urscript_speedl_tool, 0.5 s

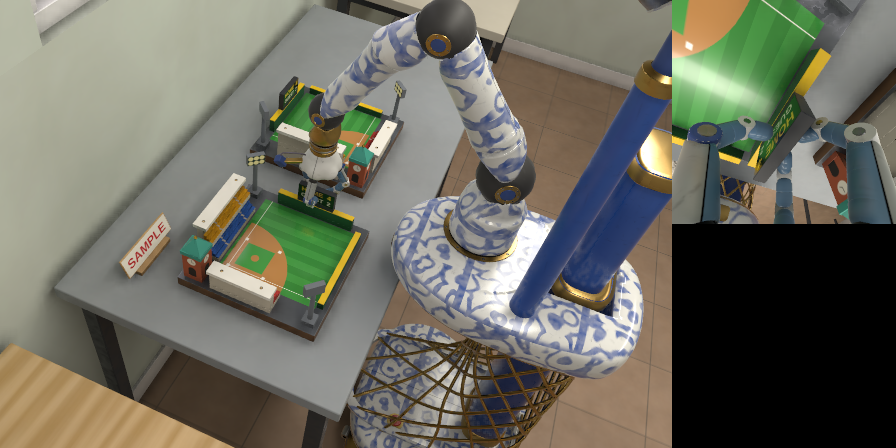R 77 1027 999, 2 100 3, 39 -4 92, 25, tips 0 -22 133, 17 10 132, -17 10 131. Base. Camera 1934, 9 74 66, 99 -12 0

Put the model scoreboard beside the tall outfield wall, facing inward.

speedl(in_tool([-0.001, 0.003, -0.065, 0.00, 0.00, 0.00]), a=5)
rq_move(172)
set_thumb([0.000, -0.017, 0.003])
set_index([0.017, 0.009, 0.005])
set_middle([-0.017, 0.009, 0.006])
set_base([0.000, 0.000, 0.000])
